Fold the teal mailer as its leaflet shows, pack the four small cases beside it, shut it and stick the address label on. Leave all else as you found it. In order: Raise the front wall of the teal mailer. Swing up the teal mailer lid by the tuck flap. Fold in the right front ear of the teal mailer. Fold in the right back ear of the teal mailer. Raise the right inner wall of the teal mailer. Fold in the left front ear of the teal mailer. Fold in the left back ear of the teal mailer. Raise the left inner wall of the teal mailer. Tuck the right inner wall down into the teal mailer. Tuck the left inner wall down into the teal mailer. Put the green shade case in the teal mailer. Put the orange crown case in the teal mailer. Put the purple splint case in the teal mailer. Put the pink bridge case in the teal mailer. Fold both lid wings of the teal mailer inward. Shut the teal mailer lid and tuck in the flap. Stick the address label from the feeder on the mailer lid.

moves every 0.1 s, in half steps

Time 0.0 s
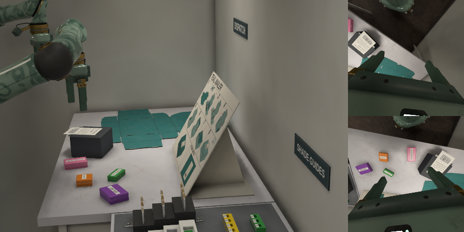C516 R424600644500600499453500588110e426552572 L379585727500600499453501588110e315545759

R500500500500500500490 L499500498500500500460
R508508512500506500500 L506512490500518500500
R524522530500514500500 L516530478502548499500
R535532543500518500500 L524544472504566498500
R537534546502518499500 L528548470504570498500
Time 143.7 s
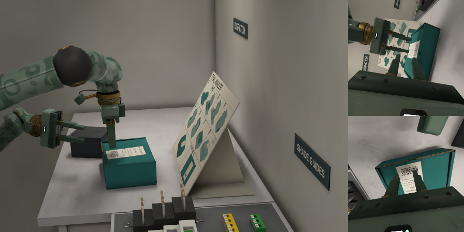C516 R451626624500600500481500598036e440553554 L429619633596514476485599497030e320650669

R528452436
R538470420e492482430
R542478411
R542478409
R541478408
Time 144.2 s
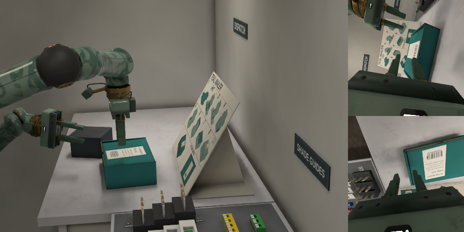C516 R461616600500600501481499598036e437549534 L429619633596514476485599497030e320650669

R538480416
R523488448
R509496482
hold
hold
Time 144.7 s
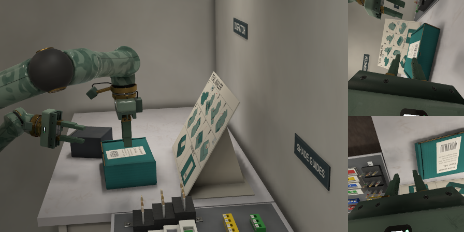C516 R466614591500600500481500598036e435549525 L429619633596514476485599497030e320650669

hold
hold
hold
hold
hold
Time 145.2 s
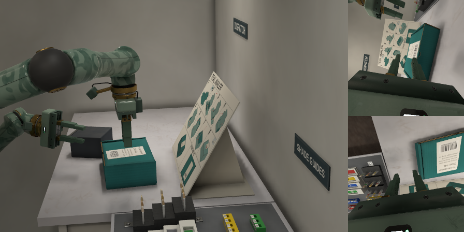C516 R466614591500600500481500598036e435549525 L429619633596514476485599497030e320650669

hold
hold
hold
hold
hold
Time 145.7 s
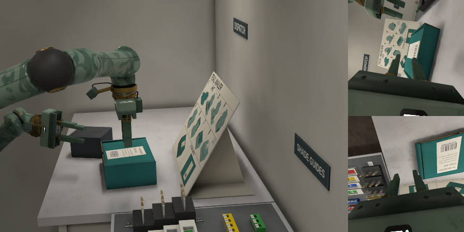C516 R466614591500600500481500598036e435549525 L429619633596514476485599497030e320650669

done
